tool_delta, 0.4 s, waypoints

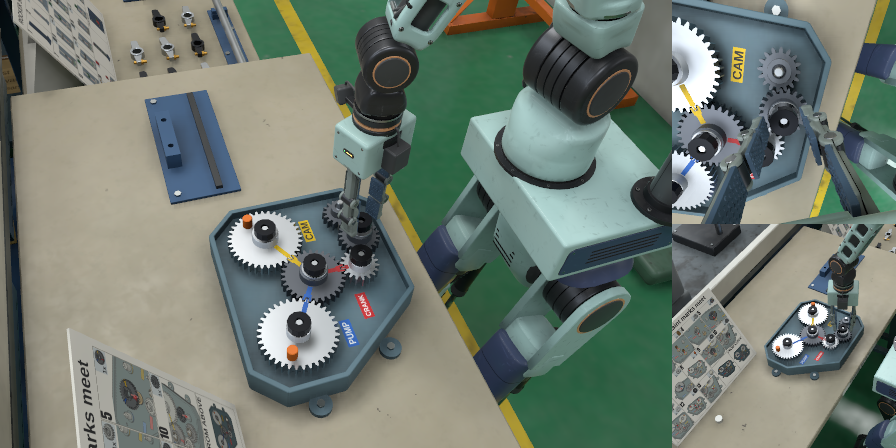R 90 726 652, 0 100 1, 71 0 70, 40. Base. Camera 828, 5 75 65, 100 -7 0

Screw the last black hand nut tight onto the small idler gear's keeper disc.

R500500500500500500478
